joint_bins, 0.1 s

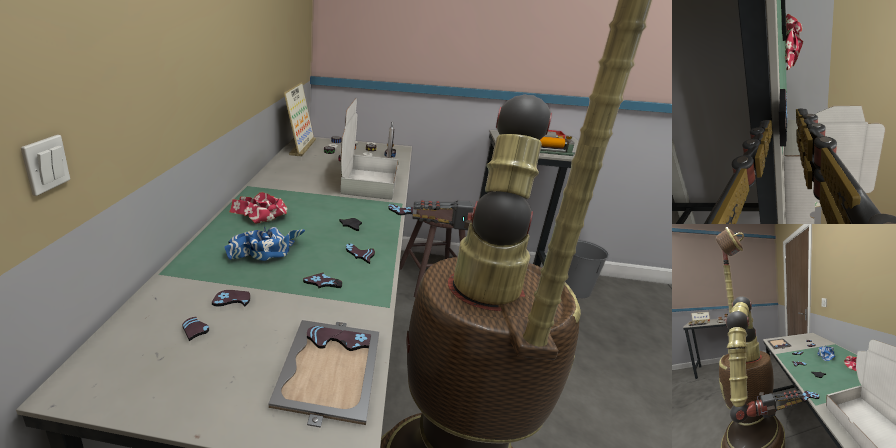R joints 108 25 69 62 78 93 -68, 147 -525 7, 100 -10 -3, 3 1 100, 30. Torso joints 121. Base. Camera 346 977 653, 5 -90 -43, -100 -8 5

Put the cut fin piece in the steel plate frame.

127 112 130 134 120 114 128 135 128 128 128 128
